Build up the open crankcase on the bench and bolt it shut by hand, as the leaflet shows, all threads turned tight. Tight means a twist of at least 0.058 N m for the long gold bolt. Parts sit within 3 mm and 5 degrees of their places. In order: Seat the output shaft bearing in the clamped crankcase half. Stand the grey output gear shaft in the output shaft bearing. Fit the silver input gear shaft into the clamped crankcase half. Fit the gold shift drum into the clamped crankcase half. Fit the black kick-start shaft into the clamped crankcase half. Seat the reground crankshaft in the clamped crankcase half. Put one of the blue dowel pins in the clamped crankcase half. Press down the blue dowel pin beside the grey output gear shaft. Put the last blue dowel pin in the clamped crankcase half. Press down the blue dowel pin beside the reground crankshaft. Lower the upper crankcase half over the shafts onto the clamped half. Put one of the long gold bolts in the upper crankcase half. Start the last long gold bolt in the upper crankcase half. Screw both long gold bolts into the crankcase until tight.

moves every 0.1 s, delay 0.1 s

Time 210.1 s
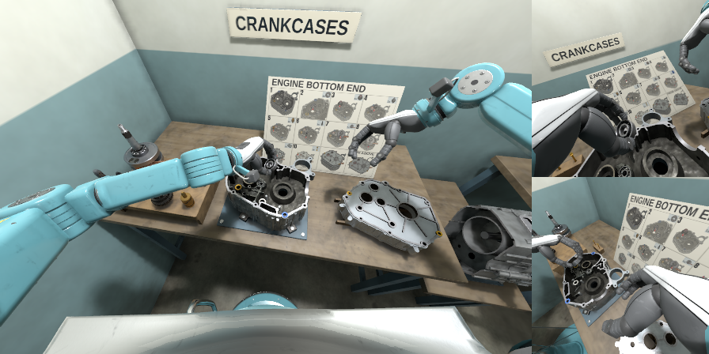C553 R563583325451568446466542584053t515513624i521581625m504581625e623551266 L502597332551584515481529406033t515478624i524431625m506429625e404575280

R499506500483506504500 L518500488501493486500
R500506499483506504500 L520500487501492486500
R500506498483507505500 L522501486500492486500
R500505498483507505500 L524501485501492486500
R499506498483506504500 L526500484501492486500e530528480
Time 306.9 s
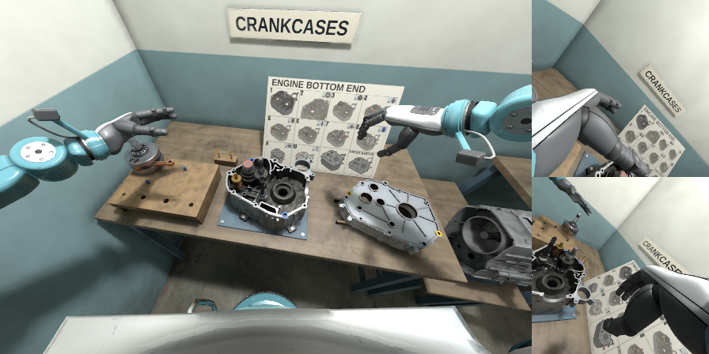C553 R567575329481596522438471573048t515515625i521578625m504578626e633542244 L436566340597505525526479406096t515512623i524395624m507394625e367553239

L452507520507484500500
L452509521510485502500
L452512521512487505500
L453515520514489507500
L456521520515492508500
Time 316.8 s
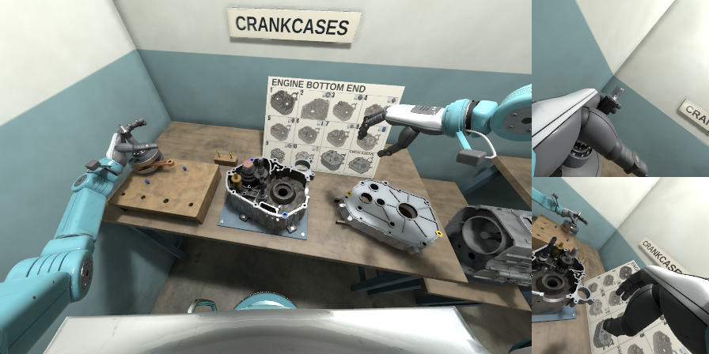C553 R567575329482596522438471573048t515515625i521578625m504578626e633542244 L398598368582500558556524421096t515512623i524395624m507394625e401594258

Lt556448490i501477487m499478495
Lt554421470i502472480m498464485
Lt519411454i502476480m498467483
Lt486430460m499476484
Li500493492m499488490
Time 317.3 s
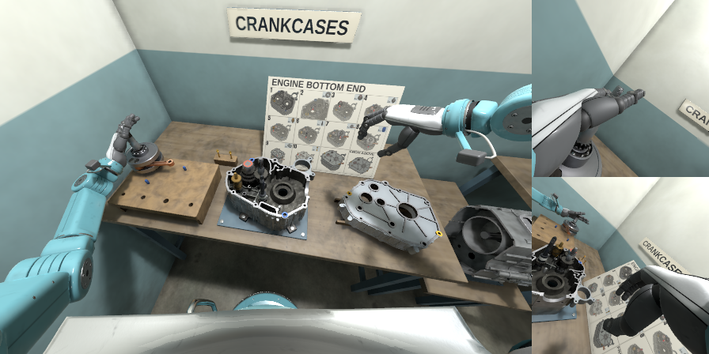C553 R567575329482596522438471573048t515515625i521578625m504578626e633542244 L398598368582500558556524421050t579424590i526362602m505355610e401594258

Lt485483490i500500499m500496495
Lt491491495i499517512m500507505
L500501501500500498500t491492497i498540515m500533514
Lt493496500i498550508m500555510
Lt495497500i499541498m500553500
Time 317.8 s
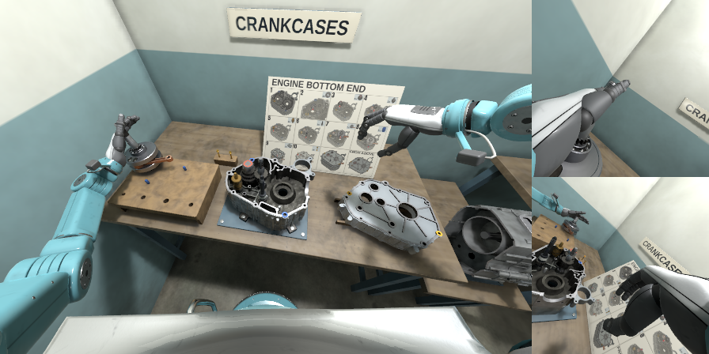C553 R567575329482596522438471573048t515515625i521578625m504578626e633542244 L398598368581502558556526421018t573411581i524385611m504370617e401594258

L499501500t495496499i500524495
Lt495495497i500512496m500513495
Lt494494496i499508496m500506497
Lt493493496i499506497
Lt492492496
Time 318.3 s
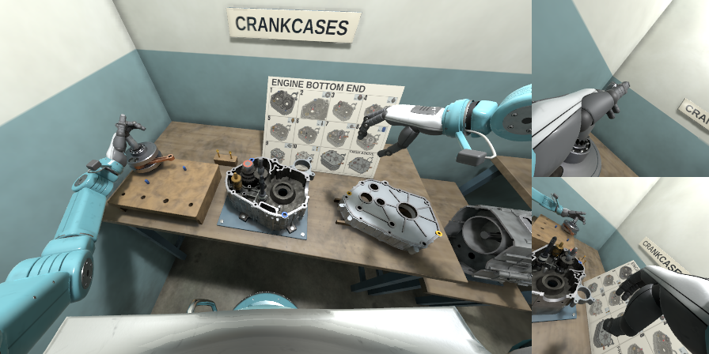C553 R567575329482596522438471573048t515515625i521578625m504578626e633542244 L398598368581501558556525421000t571410583i523419605m504414613e401594258

L500501500t493493497i500500501m500514492
L503501500t494494497i500498501
L505502500m500513491
L505502501m501511490
L503502501m501510490
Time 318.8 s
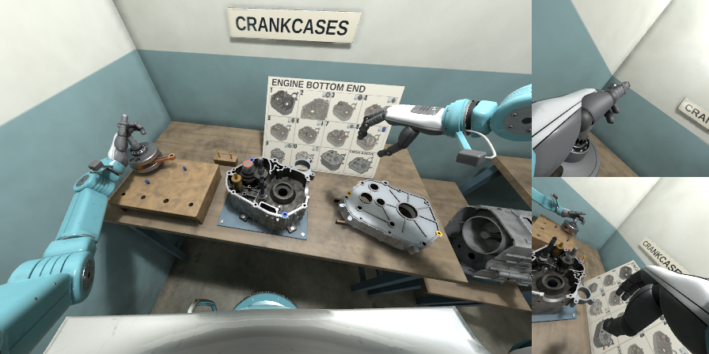C553 R567575329482596522438471573048t515515625i521578625m504578626e633542244 L400598368581501558556526421000t571411584i523419604m504431602e402595257

Lm500509489
L501501501m500508489
Lm500507489
Lm500507488
Lm500506488
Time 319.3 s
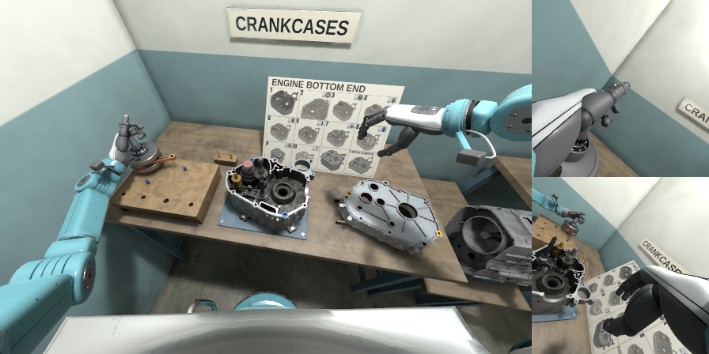C553 R567575329482596522438471573048t515515625i521578625m504578626e633542244 L400598368581502558556526421000t571411584i523419604m505445584e402595257

Lm500506488
Li500507496m500500499
Li500509495m500500498
Li500510494m500500497
Li500511494m500500495
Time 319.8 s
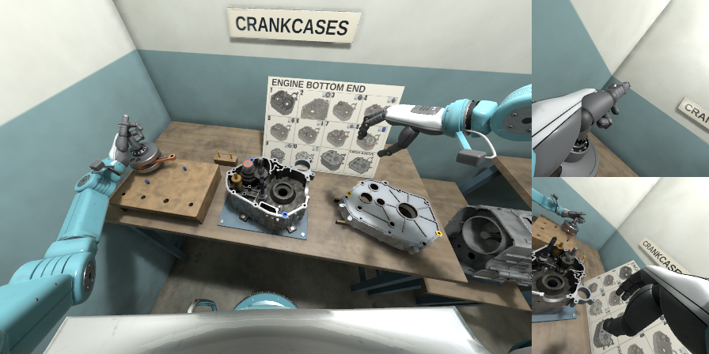C553 R567575329482596522438471573048t515515625i521578625m504578626e633542244 L400598368581502558556526421000t571411584i523426600m505449574e402595257

Li500511492m500500493
L501501501i500510492m500500493
Li500508493m500500492
Li500507493m500499492
Li500506493m500499492
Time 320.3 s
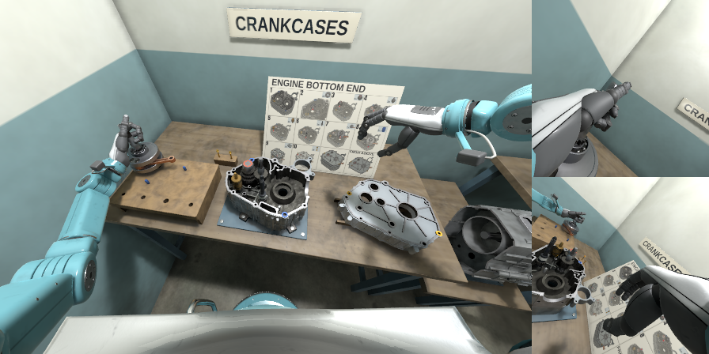C553 R567575329482596522438471573048t515515625i521578625m504578626e633542244 L400598368581501558556526422000t573413584i523438590m505452568e403595257

Li499505493m500499492
Li499505493
Li500504493m500498493
Li500504493m500498493
Li500503493m500498493
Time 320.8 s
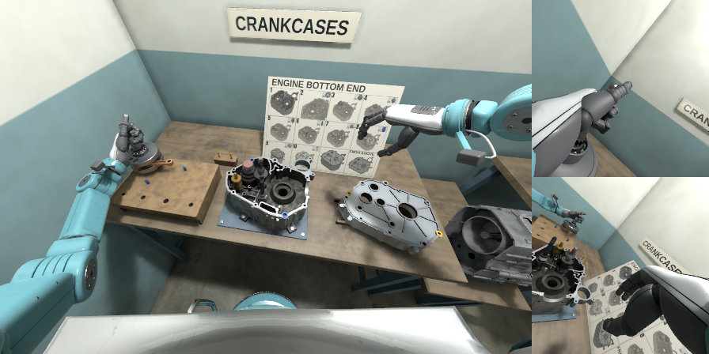C553 R567575329482596522438471573048t515515625i521578625m504578626e633542244 L400598368582500558556526421000t574414584i523442580m506455563e403595257

Li500502493m500498493
L500500500499500499500i500502493m499498493
L500497501500500500500i500501493m499497493
L500494501500499501500i500501494m499497492
L500491502500499501500i500500494
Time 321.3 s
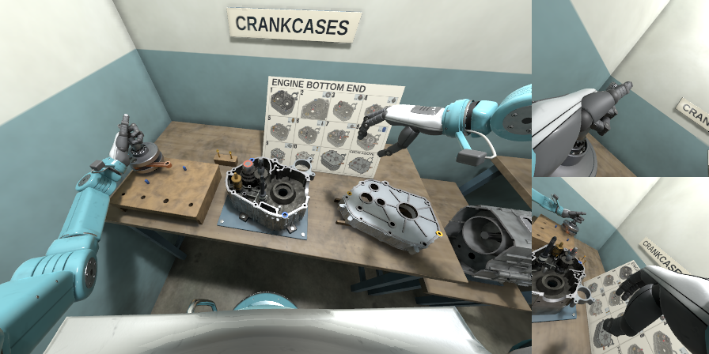C553 R567575329482596522438471573048t515515625i521578625m504578626e633542243 L401598368582500557555527421000t574414584i523443571m505457560e403594258

L501487502501500502500i500500494m500497492
L502482502501500504500
L503476502500500506500i500500494
R502500498500500501500 L504470501499500507500
R502500497 L506464500498500508500i500500494e480491490
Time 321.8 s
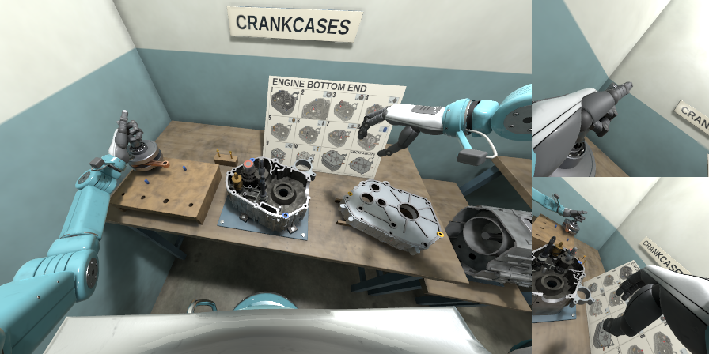C553 R567575329482596522438471573048t515515625i521578625m504578626e634542243 L402593369582499558555529422000t574415585i523444569m506459557e404595257

L507464501497499509500e477490489
L506465501498499509500e477488491
R502500498 L507469500497499509500i500500494e476487492
L505473499e477486493
L504477499498500508500e479485495
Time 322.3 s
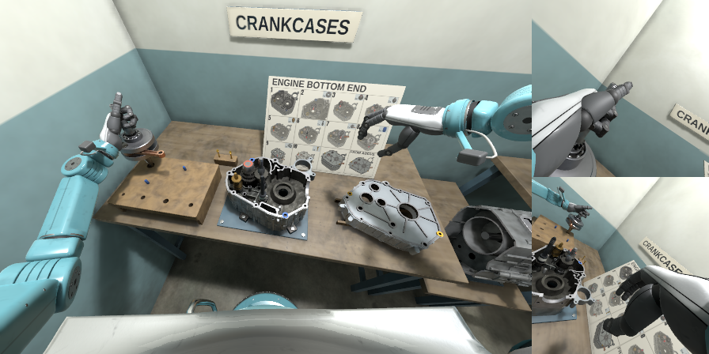C553 R567575329481596522438471573048t515515625i521578625m504578626e633542243 L404582370581503559555531423000t574414585i523445568m506460557e398593254

L503484499e482486497
L502487499498500507500i501499494e485488497
Le486489498
hold
hold
